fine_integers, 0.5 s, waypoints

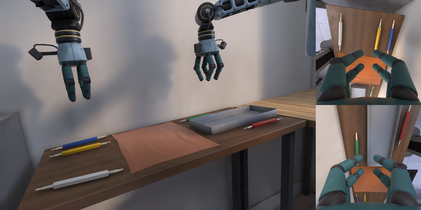R 495 -173 177, 0 0 -100, -99 16 0, 22, tips 19 -20 131, 19 19 131, -19 19 131, -19 -19 131. L 558 280 177, 0 0 -100, 100 -7 0, 20, tips 19 18 131, 19 -18 130, -19 -18 130, -19 18 130. Base. Camera 33 372 216, 82 -54 -18, -56 -82 -11
49527,-17326,17747,20366,-23913,24,2220,1857,-1968,13065,1857,1872,13075,-1857,1873,13075,-1857,-1870,13075,55828,28025,17730,22997,21363,3,1986,1857,1821,13066,1857,-1785,13000,-1857,-1784,13000,-1857,1792,12999,0,0,0

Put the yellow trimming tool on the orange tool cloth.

49458,-17410,17742,20339,-23933,15,2625,1857,-2181,13118,1857,2124,13143,-1857,2124,13144,-1857,-2121,13144,55710,27984,17850,23015,21339,12,2597,1857,2112,13177,1857,-2088,13136,-1857,-2086,13136,-1857,2095,13134,1,-1,0
